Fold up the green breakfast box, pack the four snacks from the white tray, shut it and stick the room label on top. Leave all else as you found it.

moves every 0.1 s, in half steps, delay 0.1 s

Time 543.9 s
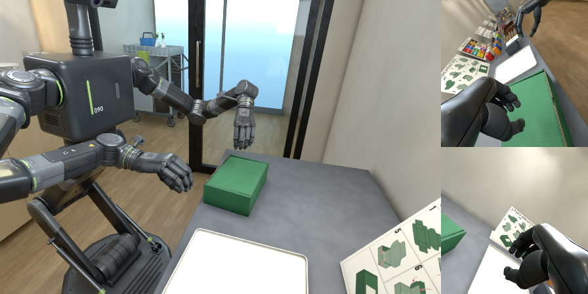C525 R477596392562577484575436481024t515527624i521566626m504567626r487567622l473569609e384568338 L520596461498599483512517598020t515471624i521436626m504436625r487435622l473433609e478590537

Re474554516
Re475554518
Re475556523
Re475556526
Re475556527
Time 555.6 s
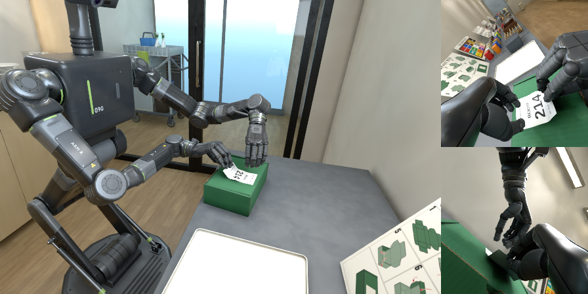C525 R511609446571557458557419488000t515542623i521552625m503551625r489546620l473549610e419607402 L529606443497598483515517597020t515471624i521436626m504436625r487435622l473433609e482588521

L492544489
L497528496
Ri498479489m504487492 L498510499
hold
L496508498500502500500
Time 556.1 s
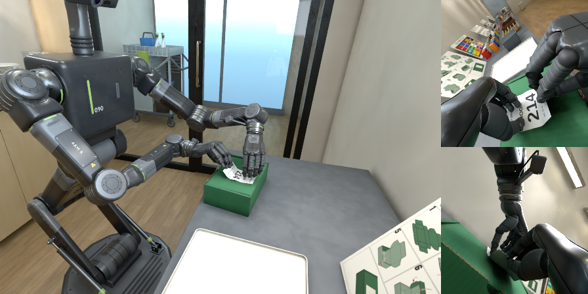C525 R511609446571557458558419488000t514542624i521551625m501551625r489546620l473549610e419607402 L527613441497598483515518597018t515469624i521436626m504436625r487435622l473433609e480592519

Lt499502501
hold
Rt502520491i498484492m503489494 Lt499503501
Rt501507498i499494498m501497499
Rt500499500i500501500m500501500l500501500
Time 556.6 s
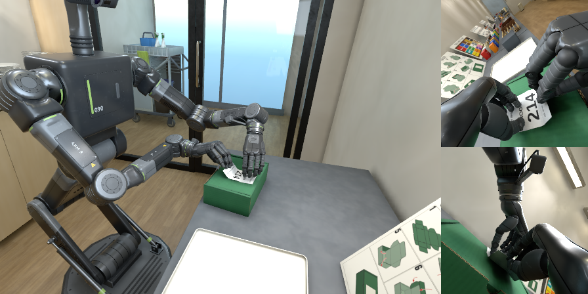C525 R511609446571557458558419488000t515541624i522551625m501551625r489546620l473549610e419607402 L527613441497598483515518597018t516469624i521436626m504436625r487435622l473433609e480591519

Ri500502500m500502500r500502500l500502500
Rt500499500i500502500m500502500r500503500l500503500 Lt498504501
Rt500499500i500503500m499503500r500503500l500503500
Rt499495500i500506500m499507500r500504500l499507500
Rt499488499i500512500m500511500r499515502l498514500 Lt498504501
